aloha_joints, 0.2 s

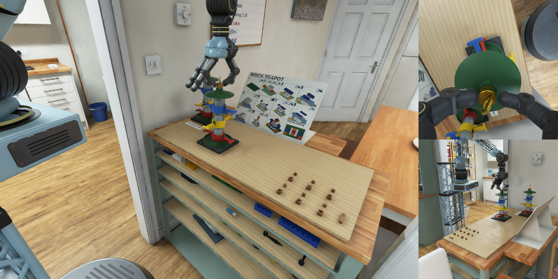R joints 55 32 38 103 -24 53 -148, 639 -293 278, 0 0 -100, -78 63 0, 27, tips 0 -26 158, 30 120 161, 0 24 160, -30 119 162. Torso joints 635. Camera -103 -609 471, 79 38 -48, 44 -90 1
[0.962, 0.564, 0.659, 1.791, -0.423, 0.931, -2.579, 0.18, 0.000, -0.026, 0.158, 0.030, 0.120, 0.161, 0.000, 0.024, 0.160, -0.030, 0.119, 0.162, 0.635]

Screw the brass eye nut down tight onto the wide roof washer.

[1.008, 0.584, 0.726, 1.793, -0.471, 0.945, -2.828, 0.18, 0.000, -0.026, 0.158, 0.030, 0.122, 0.160, 0.000, 0.024, 0.159, -0.030, 0.123, 0.158, 0.635]
